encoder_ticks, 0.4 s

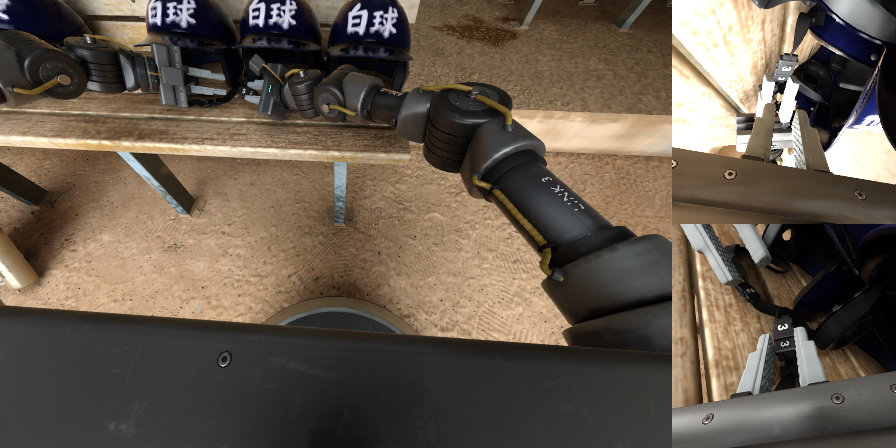R joints 85 -10 -97 52 -9 -4 -131, 709 260 39, 51 81 -30, 74 -23 64, 22. L joints 103 60 -114 87 -11 32 -159, 670 316 79, 49 -78 -40, 57 -6 82, 19. Torso joints 144. Head 4 59. Camera 118 5 394, 51 3 -86, 7 -100 0
3011,1931,940,2635,1941,1998,561,22,3224,2727,751,3033,1921,2410,238,19,144,2091,2719

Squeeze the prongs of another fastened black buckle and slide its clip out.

3024,1944,874,2629,2023,2067,437,0,3209,2710,755,3018,1930,2406,239,19,144,2091,2719
